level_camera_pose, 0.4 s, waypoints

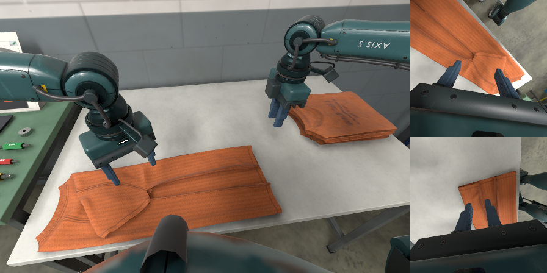R 192 338 398, -1 100 0, 15 0 -99, 27. L -152 343 236, 0 100 0, -79 0 -62, 71. Base. Head -9 46. Camera 1373, 0 72 70, 100 0 0
R548585349499600500515500401027 L462586309500600500421500438071 B500500500 E500500

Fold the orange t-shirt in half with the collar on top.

R548584350 L462586309500600499421500438071 B528464499 E500501
